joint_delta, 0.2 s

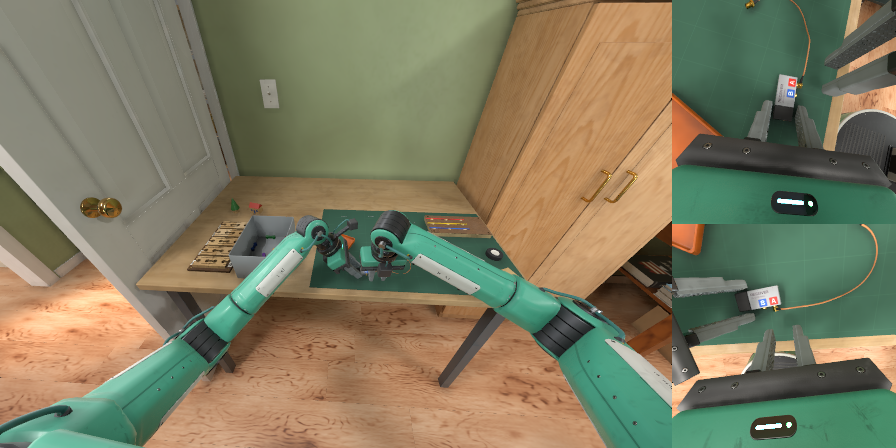R joints 63 22 -67 101 -124 100 58, 590 -42 823, 20 3 -98, 19 -98 0, 24. L joints 40 16 -35 93 -119 85 -35, 629 18 798, 11 -61 -78, -98 -19 1, 32. Torso joints 543. Camera 141 13 1348, 79 12 -61, 15 -99 0

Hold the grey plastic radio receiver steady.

R496494494486492489494500 L500500500499500500500468
